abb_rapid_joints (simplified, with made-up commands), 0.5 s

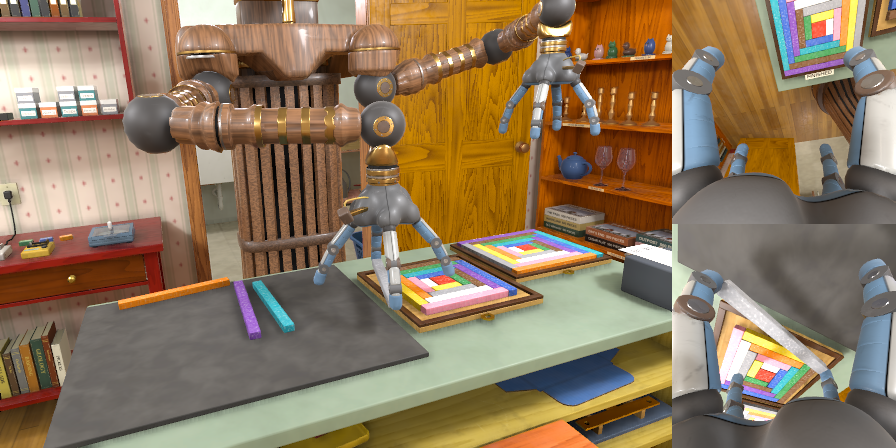R joints 24 85 -92 94 84 -88 -95, 686 -3 71, 0 0 -100, -97 26 0, 195, tips 0 -111 179, 124 0 173, 0 110 178, -123 0 173. L joints 97 103 -76 118 108 -96 148, 465 553 297, 0 0 -100, 57 -82 0, 195, tips 0 110 179, 110 0 179, 0 -110 179, -110 0 179. Torso joints 318. Camera 1461 -349 418, -91 30 -27, 32 95 -4
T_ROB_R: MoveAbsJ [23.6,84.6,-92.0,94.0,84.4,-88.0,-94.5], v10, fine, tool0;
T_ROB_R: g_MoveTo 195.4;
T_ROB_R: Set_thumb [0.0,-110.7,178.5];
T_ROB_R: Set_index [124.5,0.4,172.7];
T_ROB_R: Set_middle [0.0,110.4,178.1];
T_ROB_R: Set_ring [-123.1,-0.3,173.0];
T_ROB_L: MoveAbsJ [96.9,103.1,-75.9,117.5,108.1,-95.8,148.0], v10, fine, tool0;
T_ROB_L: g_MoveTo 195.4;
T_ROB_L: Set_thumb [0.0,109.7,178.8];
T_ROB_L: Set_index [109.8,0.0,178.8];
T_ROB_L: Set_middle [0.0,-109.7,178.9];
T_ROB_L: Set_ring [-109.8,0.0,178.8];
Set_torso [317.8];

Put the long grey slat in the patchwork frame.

T_ROB_R: MoveAbsJ [21.3,84.4,-93.6,95.5,83.9,-87.0,-105.8], v80, fine, tool0;
T_ROB_R: g_MoveTo 186.5;
T_ROB_R: Set_thumb [0.0,-104.0,180.2];
T_ROB_R: Set_middle [0.0,101.6,181.1];
